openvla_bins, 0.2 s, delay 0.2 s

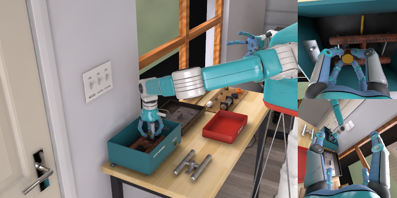R 403 -226 1567, -88 29 -38, -47 -44 76, 126, tips 0 -73 123, 72 0 123, 0 72 123, -72 0 123. L 9 145 1459, 4 91 42, 18 41 -89, 29, tips 0 21 122, 20 0 122, 0 -21 122, -22 0 122. Base. Camera 824, -4 -90 -42

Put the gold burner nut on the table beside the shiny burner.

128 128 128 128 128 128 255 128 128 128 128 128 128 128 128 128 128 128 128 129 128 128 131 206 164 68 128 129 128 128 128 128 128 127 128 127 128 128 128 128 128
